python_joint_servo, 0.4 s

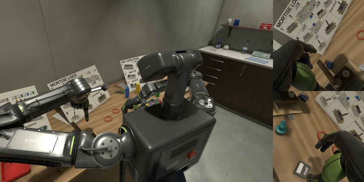R joints 96 45 -100 130 65 -55 45, 384 -56 105, -1 0 -100, 66 75 -1, 61, tips 15 9 124, 24 85 126, 6 85 125, -10 40 66, -22 39 60. L joints 124 67 -101 139 79 -81 72, 376 218 226, 0 0 -100, -100 1 0, 72, tips 15 12 123, 15 -106 124, 7 -44 74, -10 -40 66, -21 -39 59. Torso joints 359. Base. Camera -251 308 703, 74 -46 -50, -49 -87 7
right.servo_j([1.669, 0.789, -1.739, 2.262, 1.127, -0.954, 0.789])
right.gripper.move(0.061)
right.move_thumb(0.015, 0.009, 0.124)
right.move_index(0.024, 0.085, 0.126)
right.move_middle(0.006, 0.085, 0.125)
right.move_ring(-0.010, 0.040, 0.066)
right.move_little(-0.022, 0.039, 0.060)
left.servo_j([2.172, 1.177, -1.767, 2.425, 1.378, -1.418, 1.252])
left.gripper.move(0.072)
left.move_thumb(0.015, 0.012, 0.123)
left.move_index(0.015, -0.106, 0.124)
left.move_middle(0.007, -0.044, 0.074)
left.move_ring(-0.010, -0.040, 0.066)
left.move_little(-0.021, -0.039, 0.059)
torso.move(0.359)
base.move(0.000, 0.000, 0.000)

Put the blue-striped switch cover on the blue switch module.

right.servo_j([1.653, 0.795, -1.746, 2.263, 1.106, -0.947, 0.788])
right.move_thumb(0.015, 0.008, 0.124)
right.move_middle(0.006, 0.084, 0.125)
right.move_little(-0.021, 0.039, 0.060)
left.servo_j([2.152, 1.207, -1.771, 2.412, 1.373, -1.378, 1.200])
left.gripper.move(0.064)
left.move_thumb(0.015, 0.002, 0.124)
left.move_index(0.015, -0.099, 0.125)
left.move_little(-0.022, -0.039, 0.060)
